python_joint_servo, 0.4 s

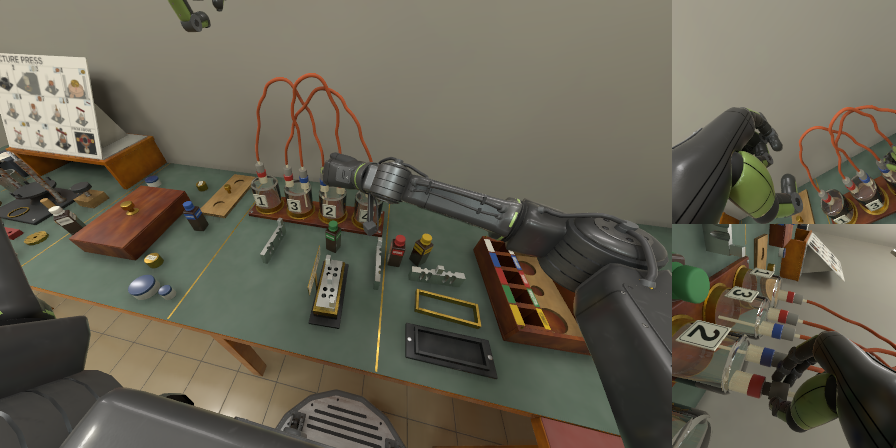R joints 85 14 -89 86 35 -30 -14, 618 123 172, 87 12 -47, -9 99 8, 16, tips 14 31 124, 23 60 125, 6 63 125, -10 42 56, -22 42 51. L joints 122 52 -62 96 76 -98 39, 475 277 490, 35 -1 -94, -94 0 -35, 17, tips 17 -25 107, 17 -70 108, 7 -43 74, -10 -40 66, -21 -39 59. Torso joints 320. Base. Head 13 45. Camera 101 19 511, 69 15 -71, 22 -98 0
right.servo_j([1.485, 0.247, -1.546, 1.494, 0.613, -0.529, -0.243])
right.gripper.move(0.016)
right.move_thumb(0.014, 0.031, 0.124)
right.move_index(0.023, 0.060, 0.125)
right.move_middle(0.006, 0.063, 0.125)
right.move_ring(-0.010, 0.042, 0.056)
right.move_little(-0.022, 0.042, 0.051)
left.servo_j([2.131, 0.913, -1.091, 1.675, 1.324, -1.712, 0.688])
left.gripper.move(0.017)
left.move_thumb(0.017, -0.025, 0.107)
left.move_index(0.017, -0.070, 0.108)
left.move_middle(0.007, -0.043, 0.074)
left.move_ring(-0.010, -0.040, 0.066)
left.move_little(-0.021, -0.039, 0.059)
torso.move(0.320)
base.move(0.000, 0.000, 0.000)
head.move(0.219, 0.785)

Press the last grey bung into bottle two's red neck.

right.servo_j([1.472, 0.253, -1.551, 1.488, 0.607, -0.520, -0.245])
right.gripper.move(0.001)
right.move_thumb(0.018, 0.053, 0.115)
right.move_index(0.021, 0.048, 0.121)
right.move_middle(0.005, 0.051, 0.120)
right.move_ring(-0.011, 0.042, 0.057)
left.servo_j([2.130, 0.910, -1.092, 1.672, 1.322, -1.711, 0.687])
head.move(0.216, 0.785)
